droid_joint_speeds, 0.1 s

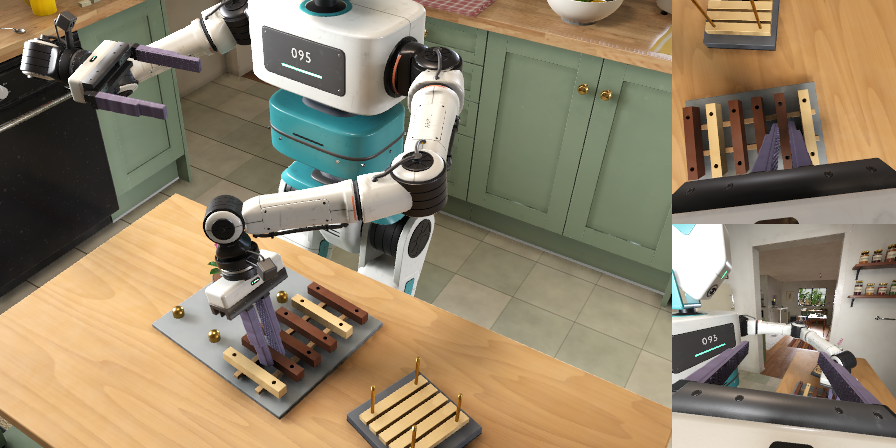R joints 63 37 -36 89 -36 82 -47, 412 -54 382, -37 93 -7, 93 35 -13, 128. L joints 85 30 -93 78 -105 96 136, 543 244 34, 1 29 -96, 100 -5 0, 17. Torso joints 397. Base. Camera 1130 837 952, -62 -48 -61, -61 80 -1

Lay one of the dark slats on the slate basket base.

[0.02, -0.01, 0.00, -0.01, 0.00, 0.00, 0.01, 0.00, 0.30, 0.19, -0.01, 0.23, 0.21, 0.10, -0.04, 1.00, -0.007, 0.000, 0.000, 0.00]
